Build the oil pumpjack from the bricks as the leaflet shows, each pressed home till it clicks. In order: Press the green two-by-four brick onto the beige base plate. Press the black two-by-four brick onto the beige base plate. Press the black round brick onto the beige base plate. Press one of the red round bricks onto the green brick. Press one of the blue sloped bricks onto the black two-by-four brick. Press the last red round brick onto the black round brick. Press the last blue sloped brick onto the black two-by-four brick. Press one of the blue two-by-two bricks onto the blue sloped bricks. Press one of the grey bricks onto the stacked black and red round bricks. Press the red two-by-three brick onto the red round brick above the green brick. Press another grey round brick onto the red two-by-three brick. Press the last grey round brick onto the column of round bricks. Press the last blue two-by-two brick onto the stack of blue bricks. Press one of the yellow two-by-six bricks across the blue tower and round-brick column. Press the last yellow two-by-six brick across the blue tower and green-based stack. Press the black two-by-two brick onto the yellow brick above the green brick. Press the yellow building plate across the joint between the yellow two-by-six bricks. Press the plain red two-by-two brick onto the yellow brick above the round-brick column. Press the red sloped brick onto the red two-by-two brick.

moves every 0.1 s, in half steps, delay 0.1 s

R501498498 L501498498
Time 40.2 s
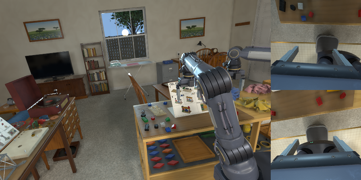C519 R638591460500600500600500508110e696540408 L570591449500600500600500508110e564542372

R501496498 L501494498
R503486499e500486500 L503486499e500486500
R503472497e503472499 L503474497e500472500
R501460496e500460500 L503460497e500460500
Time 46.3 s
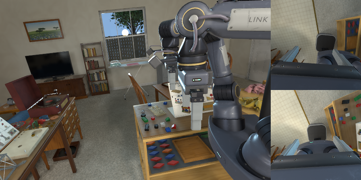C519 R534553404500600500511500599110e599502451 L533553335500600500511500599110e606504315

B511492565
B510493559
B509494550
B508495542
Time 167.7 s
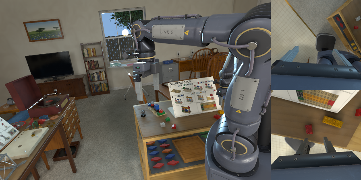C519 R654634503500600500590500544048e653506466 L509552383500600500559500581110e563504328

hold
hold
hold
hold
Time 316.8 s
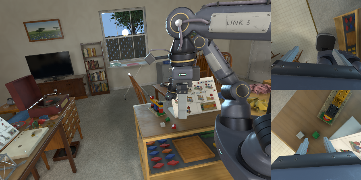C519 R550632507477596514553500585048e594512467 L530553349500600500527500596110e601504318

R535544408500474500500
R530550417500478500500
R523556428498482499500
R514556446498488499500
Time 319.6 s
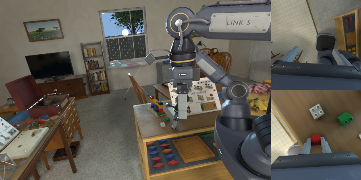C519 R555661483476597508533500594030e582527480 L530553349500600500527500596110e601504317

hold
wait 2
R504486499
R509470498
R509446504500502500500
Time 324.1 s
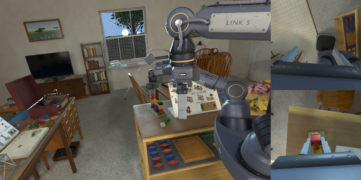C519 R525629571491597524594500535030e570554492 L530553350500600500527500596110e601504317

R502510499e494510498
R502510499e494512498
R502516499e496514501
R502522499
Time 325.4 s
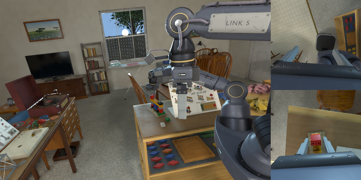C519 R525630571491596525593500536049e569555491 L530553350500600500527500596110e601504318

hold
hold
R502498499
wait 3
R502484499
R503466497
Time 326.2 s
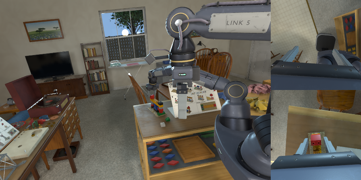C519 R525630571491596525593500536048e569555491 L530553350500600500527500596110e601504317

R507442489
R515424481
R527414468
R536414458500500500532
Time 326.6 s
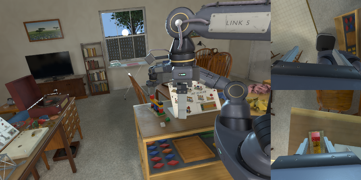C519 R526620570490596525593500536048e571547489 L530553350500600500527500596110e601504317

R539418452e522424448
R541426455e523434450
R535440462
R527452470
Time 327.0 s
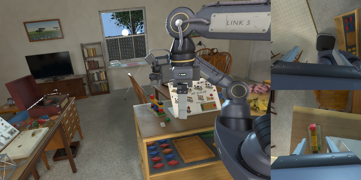C519 R534603561490596525593500536068e576531478 L530553349500600500527500596110e601504317

R518468480
R509480488
R505490495
hold
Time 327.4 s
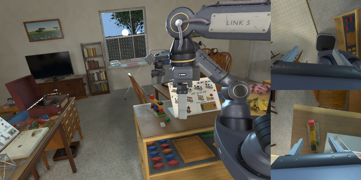C519 R538596556490596525593500536080e580525474 L530553349500600500527500596110e601504317

hold
R502500499
hold
hold
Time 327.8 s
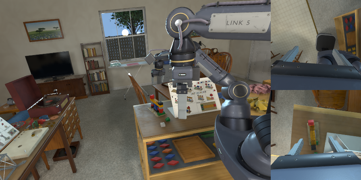C519 R538595556490596525593500536080e580524473 L530553349500600500527500596110e601504317

R502498499
hold
hold
hold
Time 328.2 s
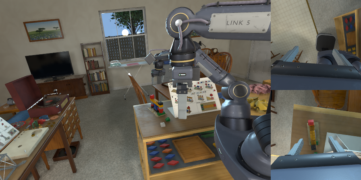C519 R538595556490596525593500536080e580524473 L530553349500600500527500596110e601504317

done
